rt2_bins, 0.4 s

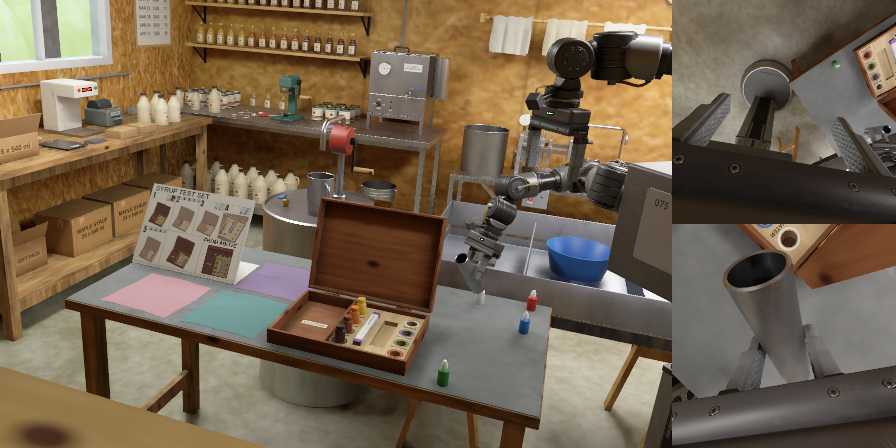R 207 -605 179, 42 5 -90, 22 -98 5, 42. L 452 -70 653, 0 0 -100, 0 -100 0, 110. Base. Camera 1311 874 924, -38 -87 -32, -92 38 6

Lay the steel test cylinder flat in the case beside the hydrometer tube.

0 156 163 126 122 171 158 172 128 128 128 128 128 128 0 128 128 128
